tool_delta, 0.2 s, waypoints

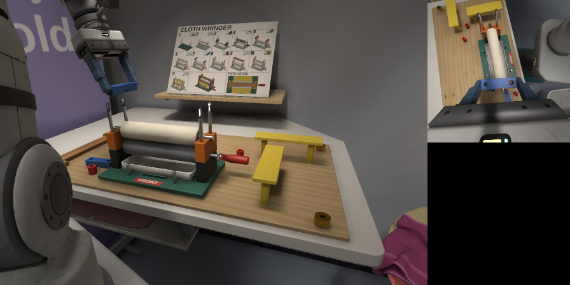R -220 75 581, 38 90 -20, -45 -1 -89, 75. Camera 299, -1 36 93, 100 2 0

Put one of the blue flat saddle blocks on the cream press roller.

R490510488505500489490
